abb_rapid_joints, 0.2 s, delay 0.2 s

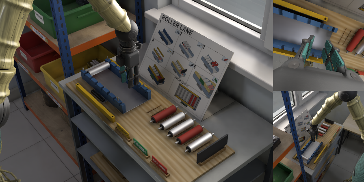R joints 148 3 -13 118 10 -31 -5, 638 -343 120, 0 1 -100, -29 -96 -1, 36. Torso joints 599. Camera -384 -1183 1128, 61 48 -63, 59 -81 -5
MoveAbsJ [147.8,2.7,-13.0,117.7,10.1,-30.6,-4.7], vmax, fine, tool0;
g_MoveTo 36.2;
Set_torso [598.5];

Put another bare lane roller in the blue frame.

MoveAbsJ [148.9,9.5,-20.3,116.8,5.4,-31.0,-10.2], vmax, fine, tool0;
